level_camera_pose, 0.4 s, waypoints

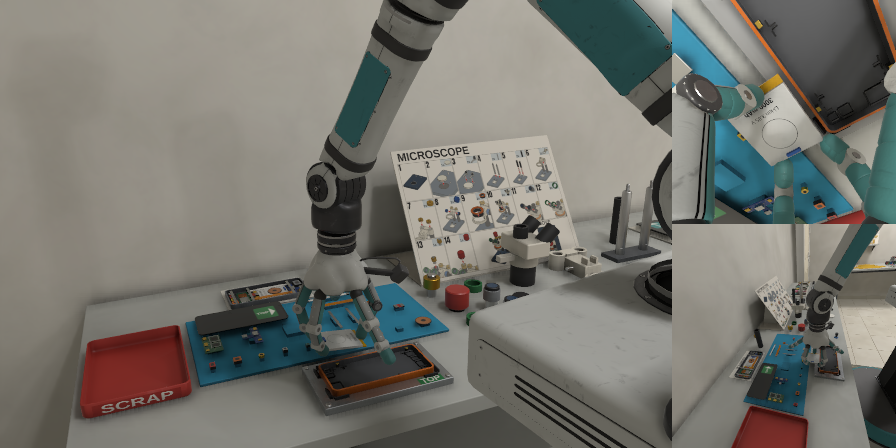R -14 449 810, -2 100 0, -94 -2 -35, 64, tips 0 -38 147, 113 -37 129, 24 33 147, -24 32 147, -113 -37 129. Base. Camera 501, -1 31 95, 100 4 0
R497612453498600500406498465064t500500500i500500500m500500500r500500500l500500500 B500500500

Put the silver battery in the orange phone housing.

R507613440495600499407494465049t500510497i502499498m497494499r502494498l498499498
